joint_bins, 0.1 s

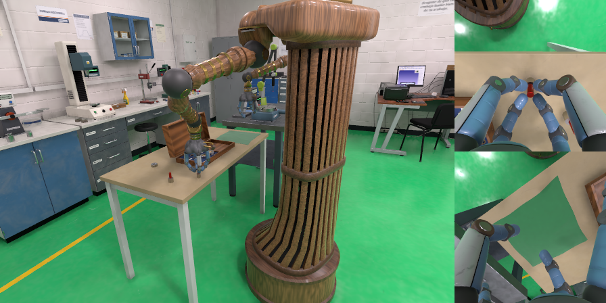R joints 47 90 -111 106 84 -70 25, 648 -231 200, 0 -1 -100, 82 58 0, 60, tips 0 -40 179, 146 0 157, 0 40 179, -146 0 158. L joints 100 82 -137 130 50 -62 21, 315 460 53, 0 0 -100, -93 38 0, 22, tips 0 21 178, 20 0 177, 0 -21 177, -21 0 177. Torso joints 466. Base. Camera -815 1125 641, 74 -57 -35, -62 -78 -4

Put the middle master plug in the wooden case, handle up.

128 128 128 128 128 128 128 78 128 128 128 128 128 128 128 128 128 128 128 128 128 128 128 128 128 128 128 22 128 134 132 137 128 133 128 119 133 120 128 132 128 128 128 128
